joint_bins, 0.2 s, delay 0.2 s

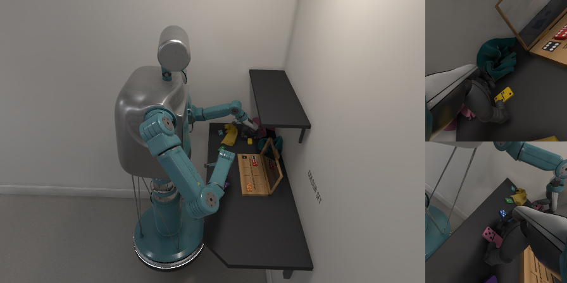R joints 44 34 -77 115 53 -55 -16, 307 -17 5, 0 0 -100, 3 100 0, 23, tips 17 21 107, 17 73 108, 6 44 74. L joints 11 17 -4 110 15 -75 6, 482 266 22, 0 -1 -100, -100 6 0, 22, tips 17 -21 106, 17 -73 108, 6 -44 74. Torso joints 308. Base. Camera 262 -981 961, 0 79 -61, 100 2 3

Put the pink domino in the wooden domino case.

127 128 128 127 128 129 127 60 128 128 128 128 128 128 128 128 128 128 128 128 128 128 128 128 59 128 128 128 128 128 128 128 128 128 128 128 128 128
